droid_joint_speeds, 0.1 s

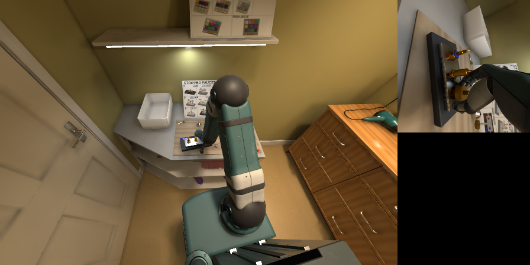R joints -3 38 131 -33 -39, 539 14 69, 24 -37 -90, 84 55 0, 40, tips 15 20 124, 24 75 126, 7 75 125. Torso joints 655. Base. Head -12 52. Camera 14 157 821, 61 -13 -78, -21 -98 0

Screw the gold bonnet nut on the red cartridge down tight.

[0.00, -0.01, -0.02, 0.07, 0.02, 0.59, 0.000, 0.000, 0.000, -0.001, -0.016, -0.003, 0.000, 0.000, 0.000, 0.000, 0.000, 0.000, 0.00, 0.00, 0.00]
